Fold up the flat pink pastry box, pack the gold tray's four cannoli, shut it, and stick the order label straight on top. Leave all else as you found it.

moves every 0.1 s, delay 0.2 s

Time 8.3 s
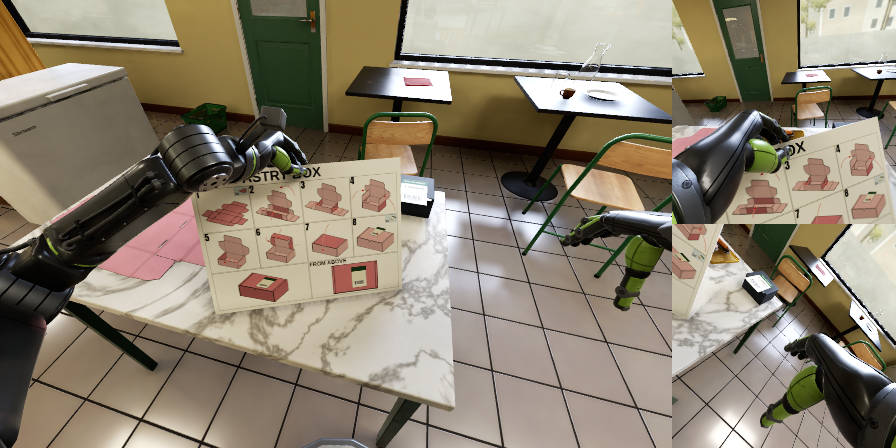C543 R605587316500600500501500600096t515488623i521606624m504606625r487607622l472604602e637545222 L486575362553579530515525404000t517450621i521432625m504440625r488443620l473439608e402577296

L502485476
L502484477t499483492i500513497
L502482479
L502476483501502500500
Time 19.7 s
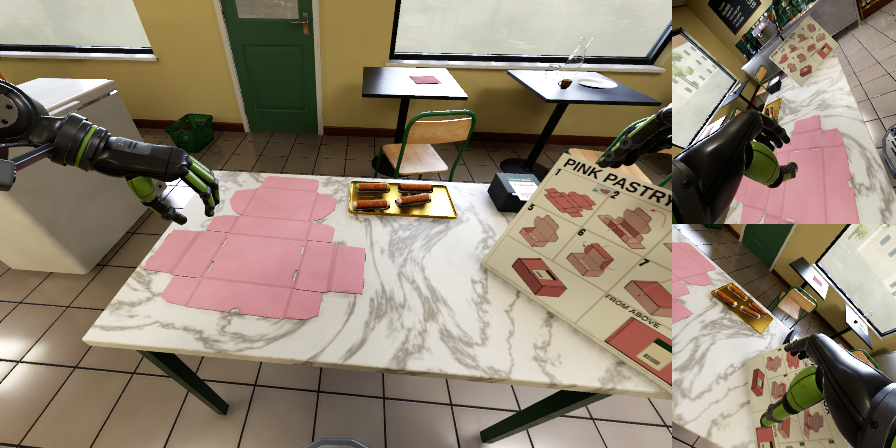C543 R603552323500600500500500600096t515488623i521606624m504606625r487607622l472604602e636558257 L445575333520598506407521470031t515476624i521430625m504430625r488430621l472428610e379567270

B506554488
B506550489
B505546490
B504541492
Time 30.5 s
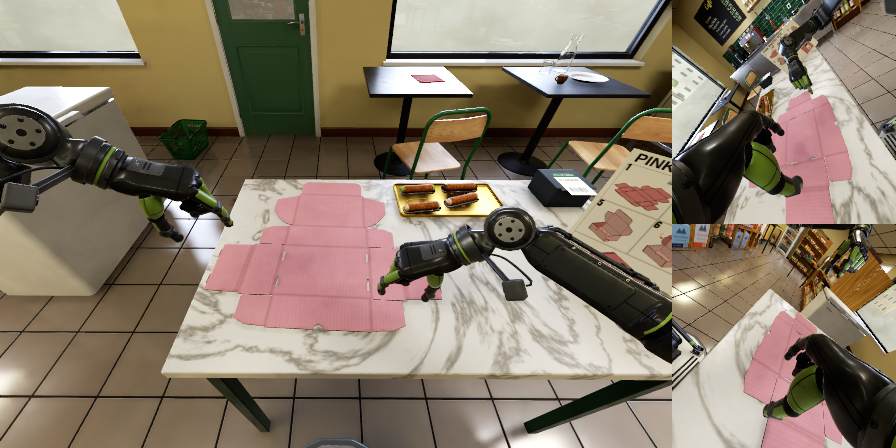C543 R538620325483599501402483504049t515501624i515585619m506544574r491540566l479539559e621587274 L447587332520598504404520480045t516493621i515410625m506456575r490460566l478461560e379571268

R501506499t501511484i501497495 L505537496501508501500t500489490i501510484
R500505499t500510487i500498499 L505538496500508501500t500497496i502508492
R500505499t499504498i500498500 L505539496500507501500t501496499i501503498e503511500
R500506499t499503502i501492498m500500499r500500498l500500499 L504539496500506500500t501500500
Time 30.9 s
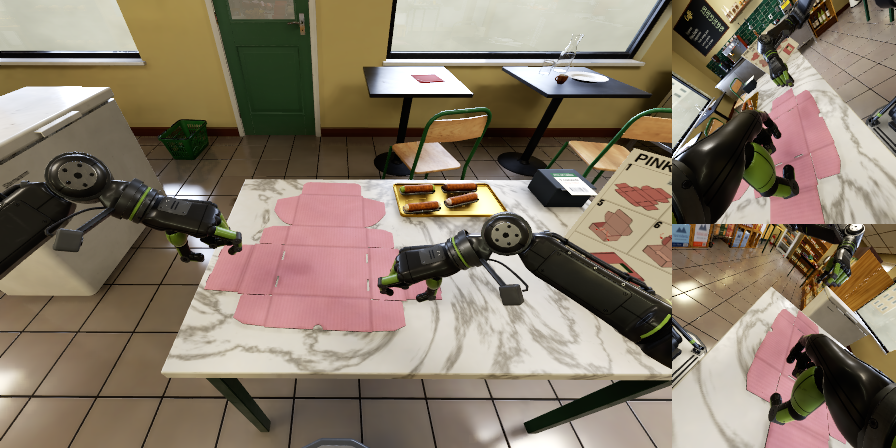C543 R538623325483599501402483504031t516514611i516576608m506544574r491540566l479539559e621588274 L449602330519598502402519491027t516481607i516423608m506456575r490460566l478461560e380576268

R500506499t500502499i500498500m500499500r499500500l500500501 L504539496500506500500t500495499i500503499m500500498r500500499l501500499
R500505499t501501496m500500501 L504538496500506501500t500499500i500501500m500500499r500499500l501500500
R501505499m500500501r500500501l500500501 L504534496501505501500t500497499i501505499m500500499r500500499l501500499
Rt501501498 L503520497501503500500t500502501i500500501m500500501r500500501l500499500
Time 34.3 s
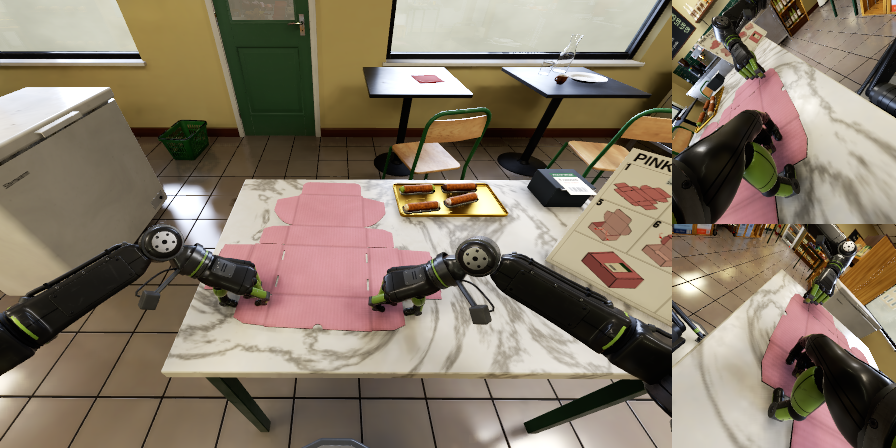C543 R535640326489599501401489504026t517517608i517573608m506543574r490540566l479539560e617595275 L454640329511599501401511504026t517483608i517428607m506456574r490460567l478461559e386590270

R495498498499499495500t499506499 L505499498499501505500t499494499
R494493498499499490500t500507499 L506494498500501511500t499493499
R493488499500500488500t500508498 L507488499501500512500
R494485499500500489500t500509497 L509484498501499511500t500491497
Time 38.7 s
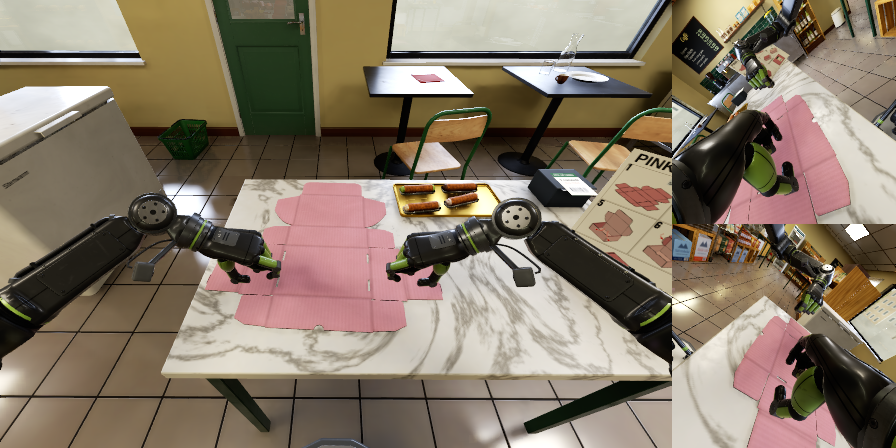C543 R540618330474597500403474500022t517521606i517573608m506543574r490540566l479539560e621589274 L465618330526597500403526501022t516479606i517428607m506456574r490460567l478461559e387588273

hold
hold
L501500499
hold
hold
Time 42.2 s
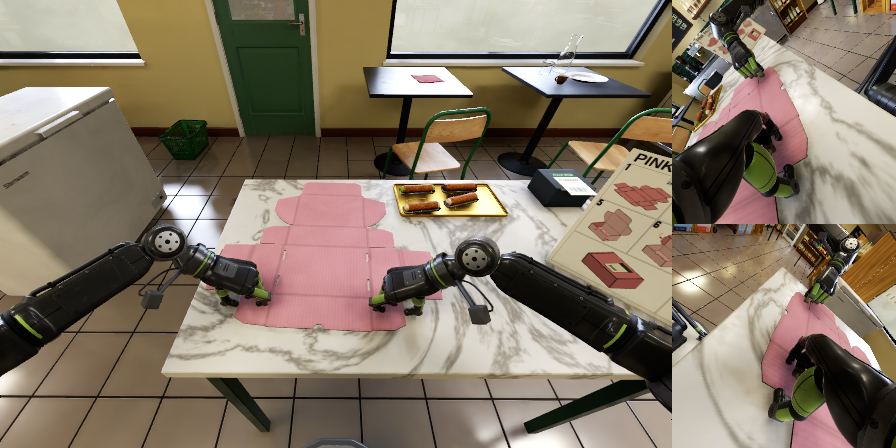C543 R536640326490599501401490504026t517518607i517573608m506543574r490540566l479539560e617594275 L454640329510600500401510504026t517483607i517428607m506456574r490460567l478461559e387590271

R493491498501499499500 L508492497500500501500
R494491498500499498500 L508491497500501501500
R494493498 L508493498500501501500
L507496498
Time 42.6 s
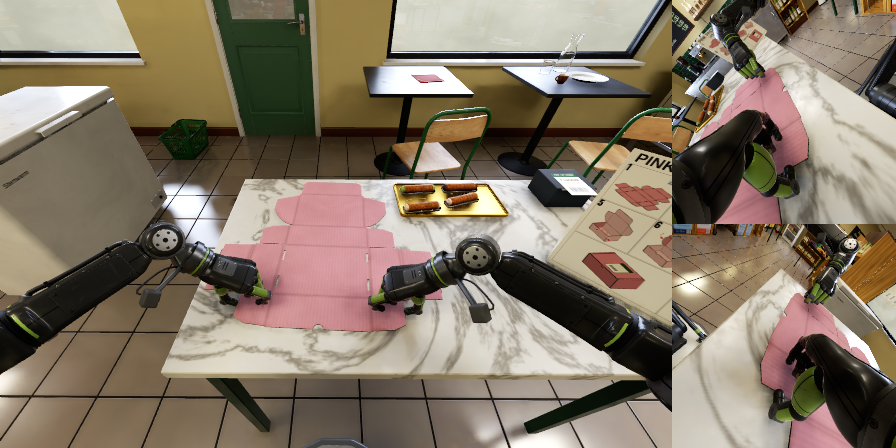C543 R535638326490600500401490505027t516517608i517573608m506543574r490540566l479539560e617593275 L454639329509600500400509503026t517483608i517428607m506456574r490460567l478461559e387590270

R494497499
hold
Rt501513496 Lt500487496
R494495499500500500500 L508496498500500500500
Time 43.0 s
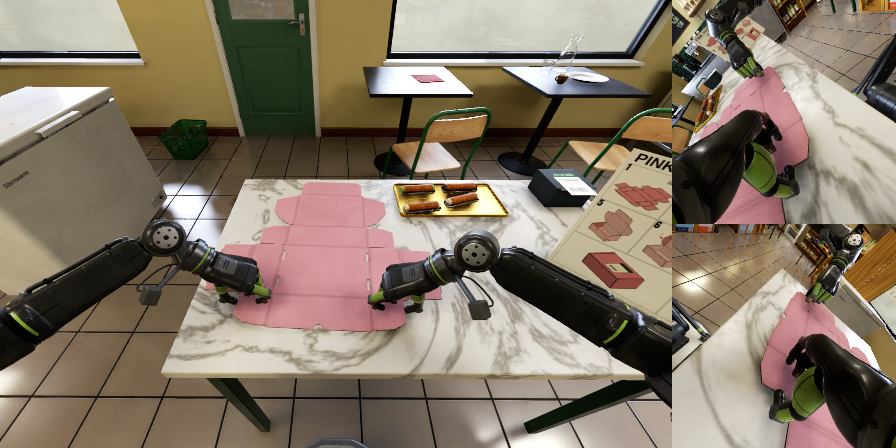C543 R535637326492600500400492504027t516516608i517573608m506543574r490540566l479539560e617593276 L455637329508600500400508504026t517483608i517428607m506456574r490460567l478461559e387589271

R493492498500500497500 L510492498500500503500
R496491498500499497500 L513491496500500503500
R500493498500498499500 L517493494500500501500
R503495497500498500500t501512496 L519496493t501487496
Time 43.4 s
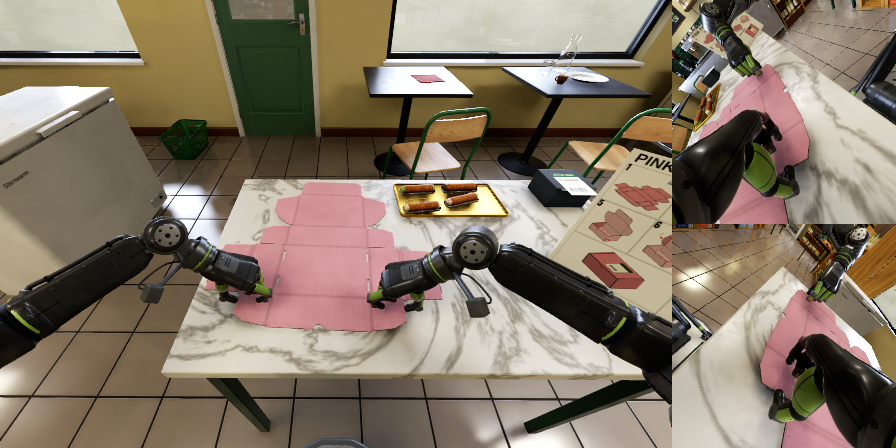C543 R535635326496600500400496504026t516517608i517573608m506543574r490540566l479539560e617592278 L456635328503600500400503503027t516483608i517428607m506456574r490460567l478461559e387588272

R508497498500498499500t500502499 L515497494500499500500t501498499
R511496498t500495501 L512496494500498500500t500505501
R511497498500499500500t499493502 L512496493t500507502
R507498498 L509497495500499500500
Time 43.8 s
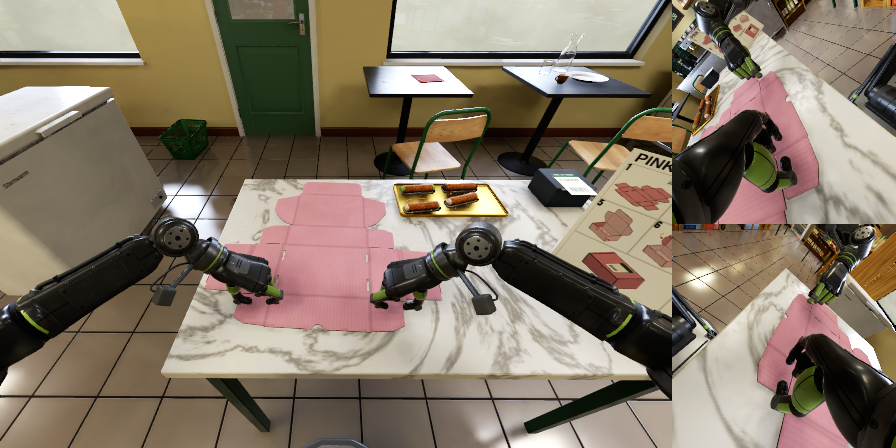C543 R538634325497600500400497502017t517526605i517573608m506543574r490540566l479539560e618590277 L462634326504600500400504502017t517474605i517428607m506456574r490460567l478461559e388589274

R504499499500499500500
R501499499t500499500
hold
hold
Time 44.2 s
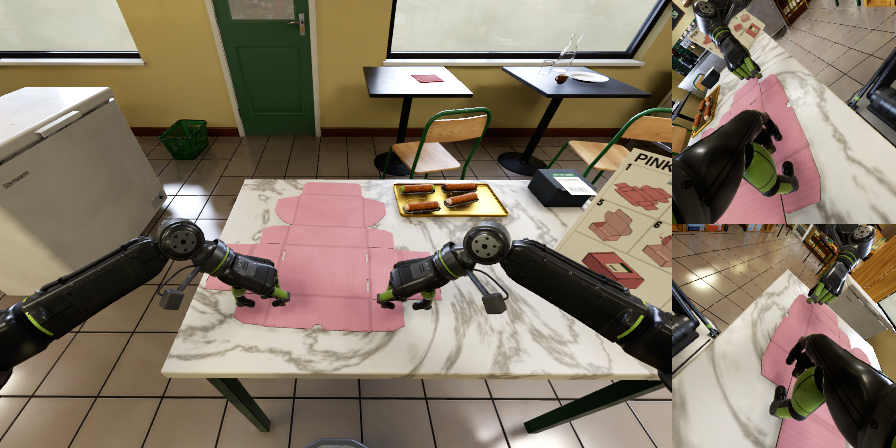C543 R540633325496600500400496501022t516521606i517573608m506543574r490540566l479539560e619590276 L465634325503600500400503501021t517478607i517428607m506456574r490460567l478461559e389590274

L500499499
R499499499500500501500 L496499500500500499500
R497498500500502505500 L480499505500502496500
R495500501501503508500 L467501509500503492500
R496507500501503509500 L468507508500503491500
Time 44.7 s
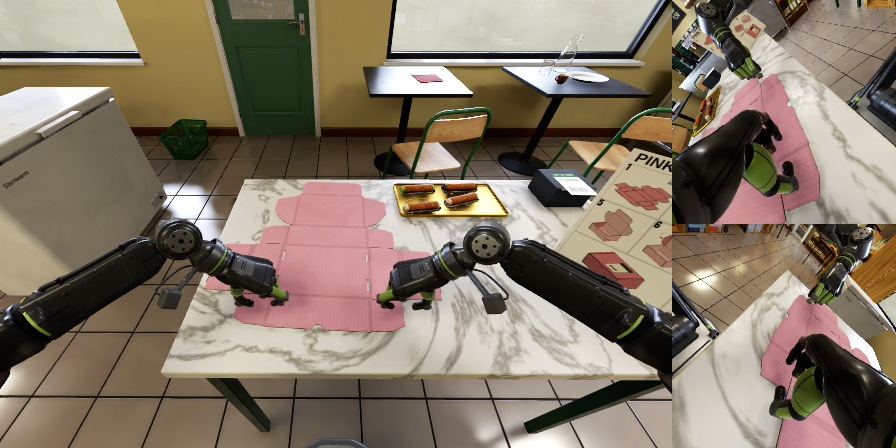C543 R539633325493600499400493502022t517521606i517573608m506543574r490540566l479539560e619590275 L461634326506600500400506502022t517478607i517428607m506456574r490460567l478461559e387589272

R497513499500502508500 L477513506500502492500
R499515500500501505500 L490515503499501495500
R498513500 L500514500
R495508500500500498500 L506508499500500502500
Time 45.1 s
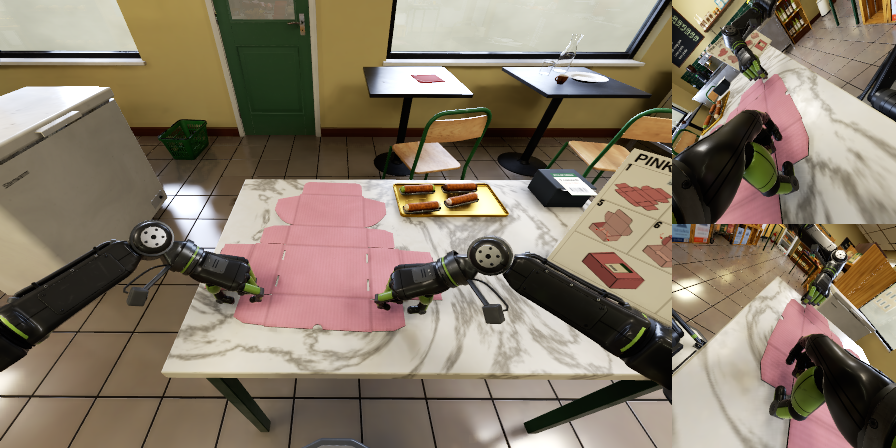C543 R537638325482598500402482505022t517521606i517573608m506543574r490540566l479539560e620594272 L451639329518598499402518505022t517479607i517428607m506456574r490460567l478461559e386591268

R493502500500500496500 L508503499501500504500e502498505
R492502499500500497500 L510502498500500504500
R491501499500500498500 L510502498500500503500t499500500
R492500499 L510500498
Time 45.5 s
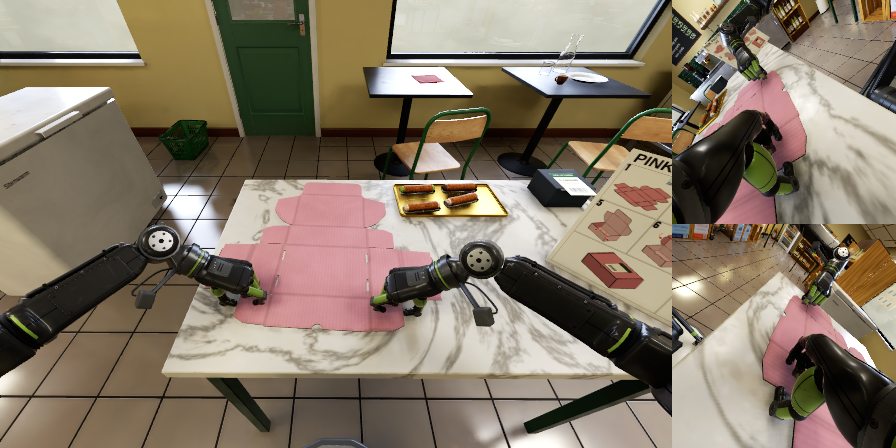C543 R536640326486599501401486505024t517519606i517573608m506543574r490540566l479539560e618595274 L453641329513599500401513504023t517480607i517428607m506456574r490460567l478461559e387591270

R492497498t499504500 L508498498
R493494498500499502500t499505499 L507495498499501497500t498496499
R494491498500499504500t499506498 L507491498499501496500t498494498
R495489498500500505500t499508497 L507488498500500495500t498493497
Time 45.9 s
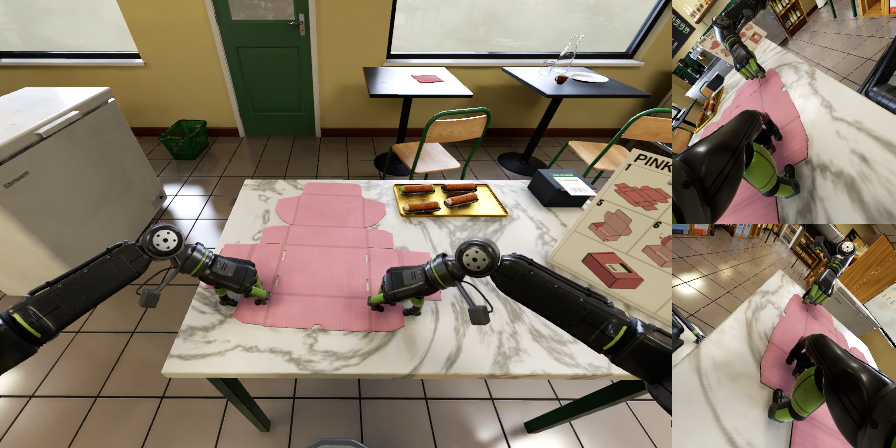C543 R535639326487599501401487505027t517516609i517573608m506543574r490540566l479539560e617595274 L454640329512599499401512505026t517483608i517428607m506456574r490460567l478461559e387590270

R494487498500500507500t499510496 L507487497500500493500t499491496
R493486498501499509500t499510496 L509487497500500491500
R492487498501499509500t500511495 L510488497499501491500t499490495
R492493498500500506500t500512495 L509493497499501494500t500489495
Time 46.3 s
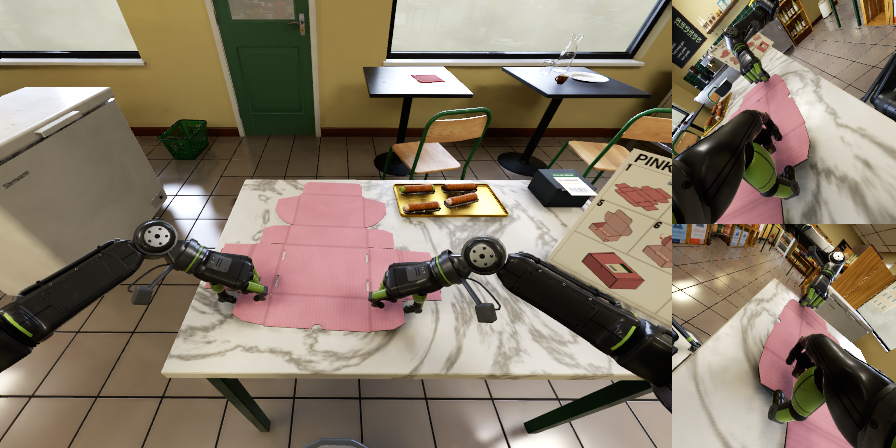C543 R534634326479598501402479505027t517516608i517573608m506543574r490540566l479539560e619594273 L454635329521598500402521504027t516484608i517428607m506456574r490460567l478461559e386590269

Rt500512495 Lt500489495
hold
Lt501492497
Rt499508498
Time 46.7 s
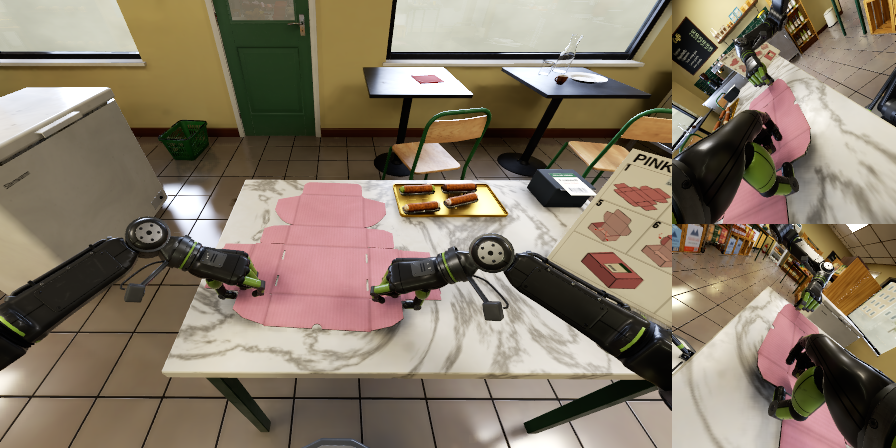C543 R534632327475597502403475505023t517520605i517573608m506543574r490540566l479539560e619594272 L454632330525597500403525504022t516479605i517428607m506456574r490460567l478461559e386590269

Rt499507499 Lt501494499
Lt500495499
Rt499506500 L510505497t500495500
R488498498499499503500 L513499497499501497500
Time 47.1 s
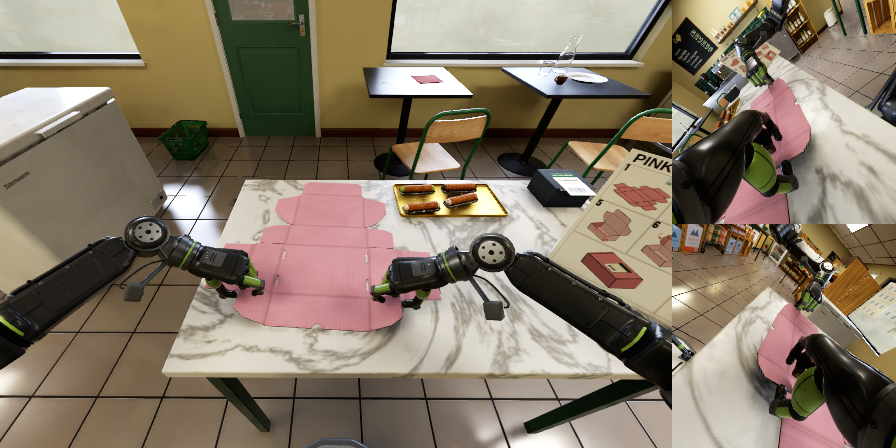C543 R534632327475597502403475505021t517522605i517573608m506543574r490540566l479539560e619594272 L454632330525597500403525504020t517477604i517428607m506456574r490460567l478461559e385590269

R483490498499499505500t499507500 L517490497499502495500t500495501
R479487499500499506500t499507500 L521487497499502494500t500495501
R477489499500499506500 L522490497499501494500t500496502
R476492500499500506500t500505502 L523493497498500494500
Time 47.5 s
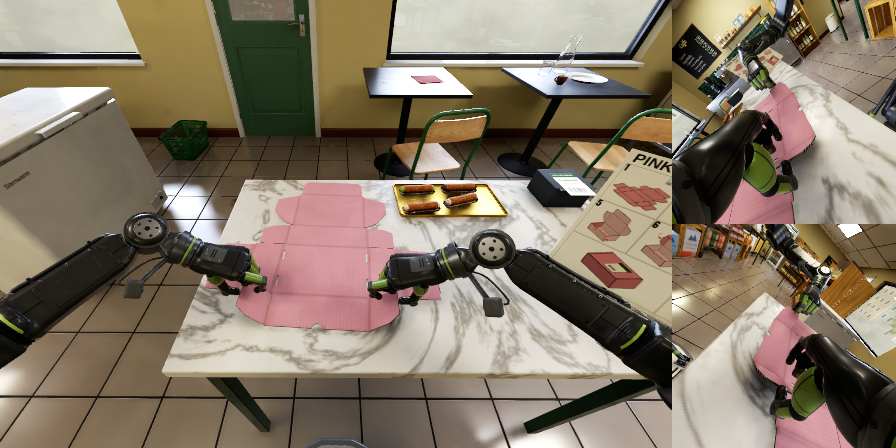C543 R530626327470595502405470505020t516523604i517573608m506543574r490540566l479539560e618594274 L458627330530595500405530505019t516476604i517428607m506456574r490460567l478461559e386590270

R476496501499500506500t501501503e490506508 L524496498498500494500t501500503
R476499500500500507500t501497504 L525499497499501493500t501503504
R477501500500500508500t501494505 L525501497499501492500t501506505
R477503500500500510500t501493504 L525504497499500490500t501507504
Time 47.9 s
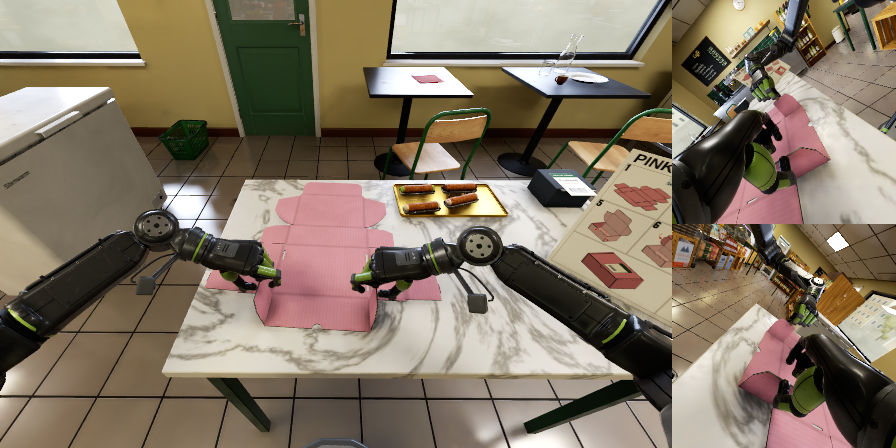C543 R520623327462592502408462505014t516530605i517573608m506543574r490540566l479539560e614597277 L469623328538592498408538505015t516472604i517428607m506456574r490460567l478461559e389593272

R478503500501500511500t501494502 L523503497500500489500t501505503e509514500
R480507499501500512500 L521507497500500488500t500504502e510516499
R481510500501500513500t501496500 L519511497499500487500t500503501
R483514500501500513500 L517514498499500487500
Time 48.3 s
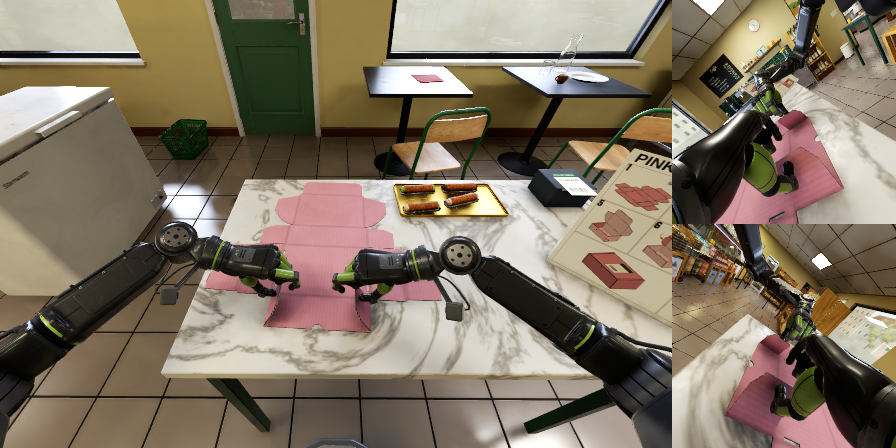C543 R510624327450586502414449505021t516522608i517573608m506543574r490540566l479539560e610602276 L478625328550586498414550505022t517479609i517428607m506456574r490460567l478461559e392597272

R487517500501500513500t500499499 L515517498499500488500t500500499
R496507499501500506500t500500499 L506506499t500499498
R506489498500500497500 L494489499500500503500t500499497
R515480498500500491500t500501499 L485481500501500509500t500499498
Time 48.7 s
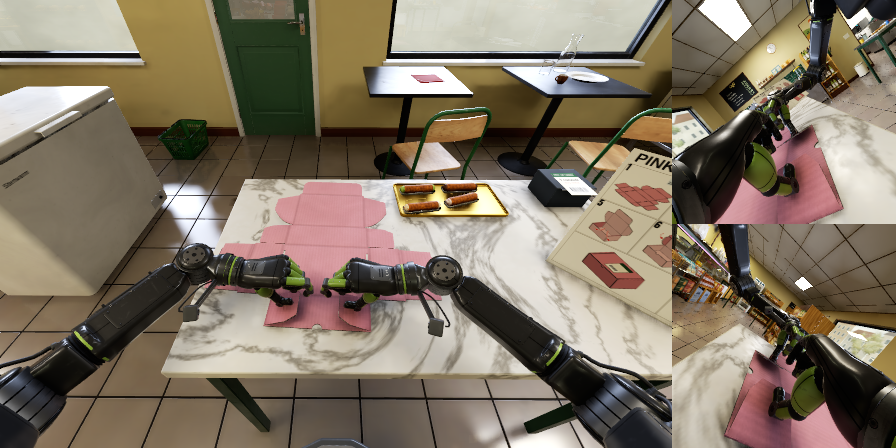C543 R504630327435576503424435504024t517519608i517573608m506543574r490540566l479539560e602613271 L485630327565576496424565504024t517481608i517428607m506456574r490460567l478461559e399607270

R519483498499500490500 L481482500501500511500t500499498
R522487498499500490500e519476506 L479486500501500511500t500499499
R523490498499500490500t500501500 L477490501501500510500t500499500
R525491498500500488500 L475491502501500511500
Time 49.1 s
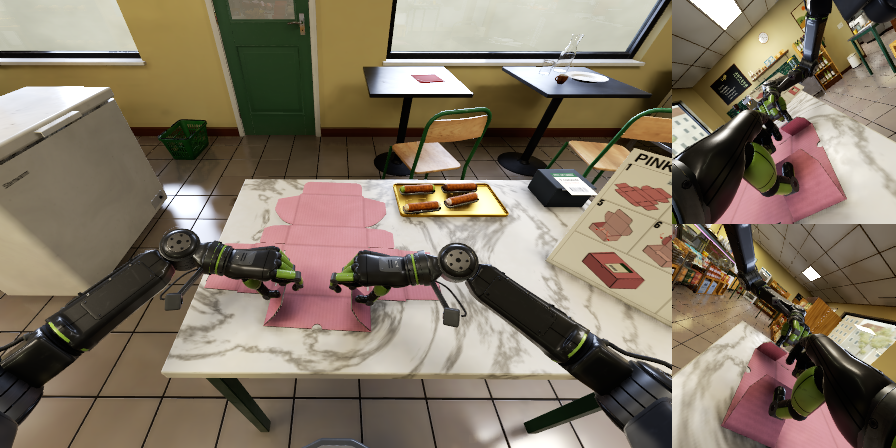C543 R510624326444583502417444504023t517520607i517573608m506543574r490540566l479539560e608606274 L478624328555584497417555505023t517480606i517428607m506456574r490460567l478461559e394601271

R527490498500500487500 L473489502501500513500
R532489506499500485500 L470488509501500515500e491477507
R536489514499499484500 L467489518501500516500e496478513
R526492513499499488500 L476492516500500512500
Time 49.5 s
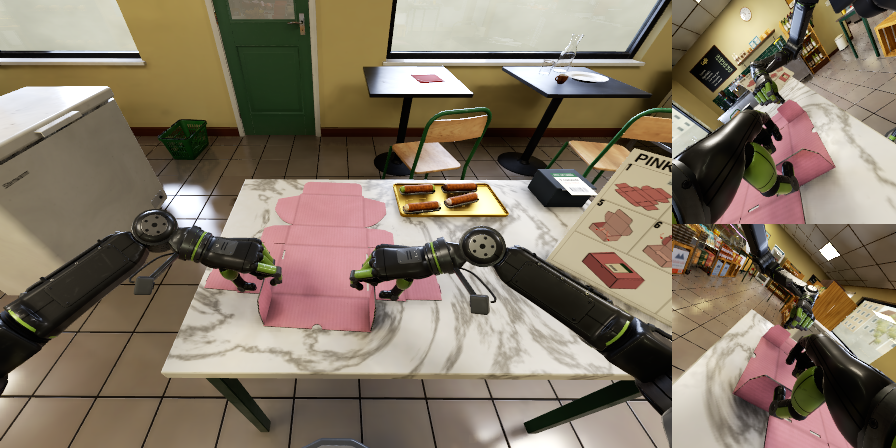C543 R525619327464593502407464505022t517521607i517573608m506543574r490540566l479539560e617594276 L464620330536593498407536505022t517479606i517428607m506456574r490460567l478461559e387590272

R511496506 L490496507
R502499500500500499500
hold
hold
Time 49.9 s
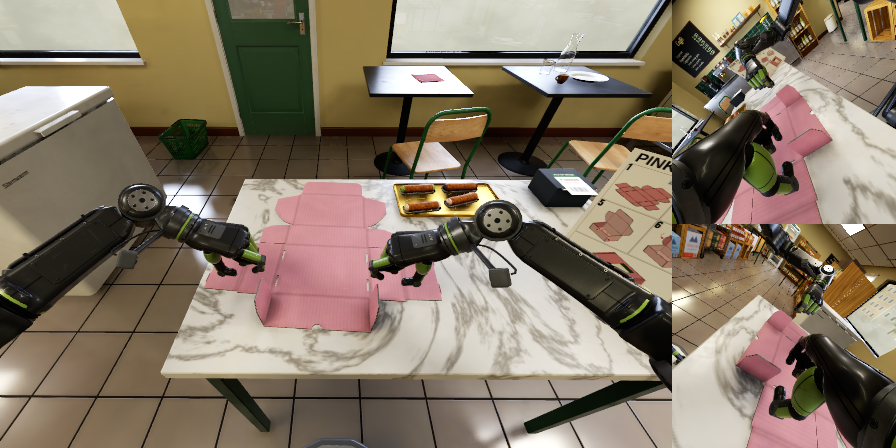C543 R532618331474597501404474505022t517521607i517573608m506543574r490540566l479539560e618589278 L457618334526597498404526505022t517479606i517428607m506456574r490460567l478461559e387586274

hold
R503504521506500499500 L500504521506499501500
R507509542512501497500 L499509543512499502500
R508510550514501497500 L499510551514500502500
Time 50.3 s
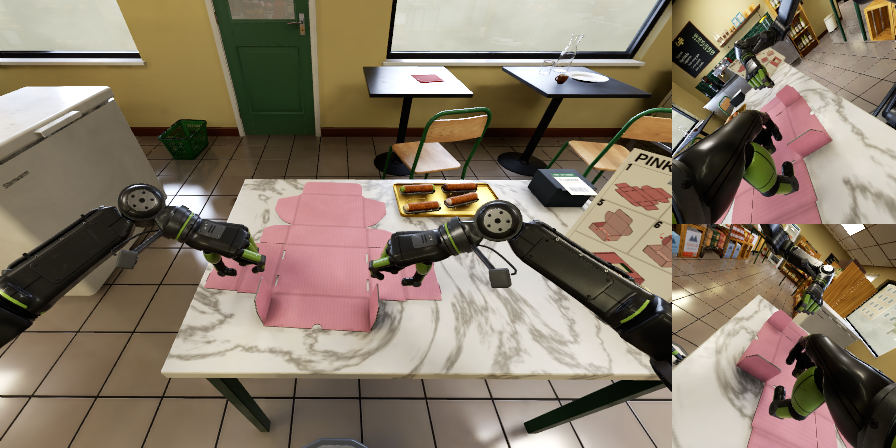C543 R532618332474597502404474504022t517521607i517573608m506543574r490540566l479539560e618589278 L457618335526597500404526505022t517479606i517428607m506456574r490460567l478461559e387586275

R508510550514501497500 L498510550515500502500
R509510548514501496500e484500516 L498509549515499501500
R509510548514501496500e483499517 L498509549515499501500
R509510549515501497500 L498509549515499502500
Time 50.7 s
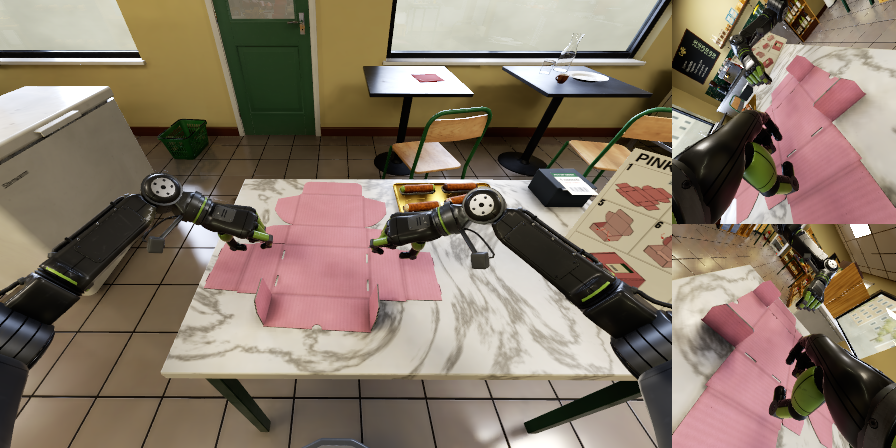C543 R536624357480595524402479500022t517521607i517573608m506543574r490540566l479539560e609591286 L455624361523595522403521510022t517479606i517428607m506456574r490460567l478461559e398589286

R508513546514501497500 L499512547514499502500
R506521533510501497500 L500521535511499502500
R503530519506501498500 L500530520507500501500
R500529507 L500528507
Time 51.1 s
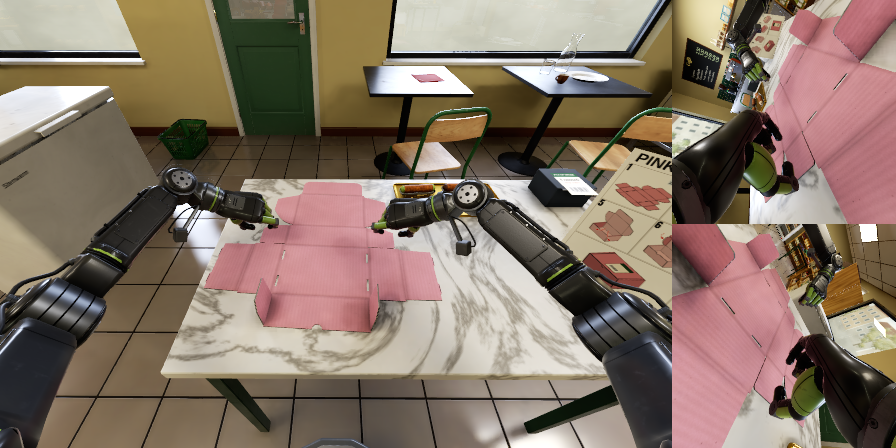C543 R540630377484590541401484498022t517521607i517573608m506543574r490540566l479539560e600593292 L454631381520590539402517512022t517479606i517428607m506456574r490460567l478461559e410590295

R499520501502500500500 L502521501e509504501
R499510499 L502511499
R500504498
L500502499
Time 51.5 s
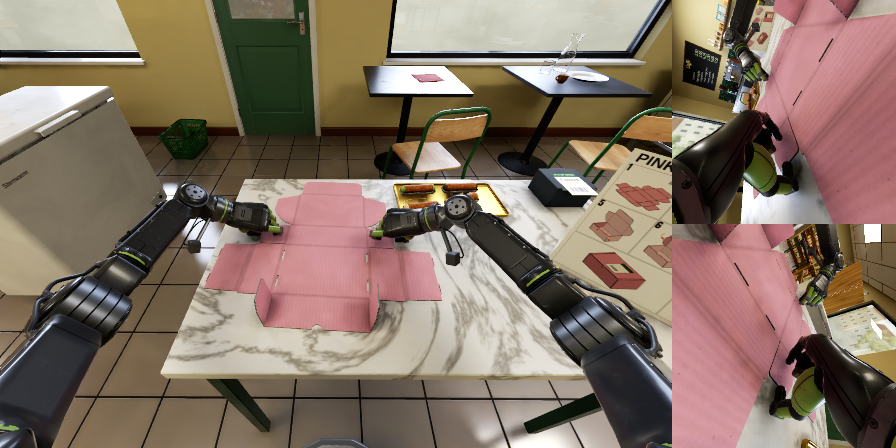C543 R540639380485588544401484498022t516521606i517573608m506543574r490540566l479539560e597597292 L454640384520588542402516513021t516478606i517428607m506456574r490460567l478461559e414592297

hold
R499503499 L501502499t502501501
R495503499499500499500 L504501499500499501500t502501502
R492503500499501498500 L508501499500498503500t502502502
R490502500500501498500 L509502498500498503500
